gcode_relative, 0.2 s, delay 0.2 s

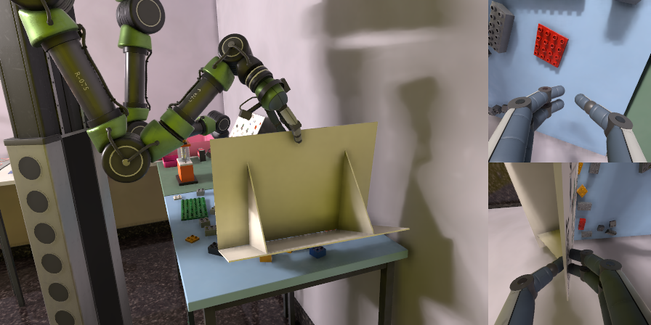R 558 -62 336, 44 22 -87, -45 89 0, 0, tips 0 -11 144, 12 6 146, -12 3 144. L 298 446 81, 29 -20 -93, -32 90 -29, 15, tips 0 17 146, 12 -16 146, -12 -15 146. Base. Camera 569 -863 492, -16 95 -26, 99 15 -6

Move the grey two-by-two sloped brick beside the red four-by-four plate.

T2 G91 G1 X47.5 Y-24.9 Z2.5 A3.6 B0.3 C-1.7 S14.8
